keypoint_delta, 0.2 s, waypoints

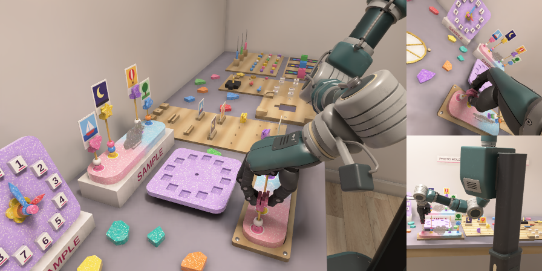R 104 331 342, 0 99 12, -93 -5 36, 12, tips 14 34 123, 22 60 125, 7 61 124, -10 43 56, -22 41 51. Base. Camera 1255, 0 52 86, 100 -1 0

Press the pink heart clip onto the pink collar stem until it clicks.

R500502500489500504511501496t503527489i498483493m499487494r500500500l500500500
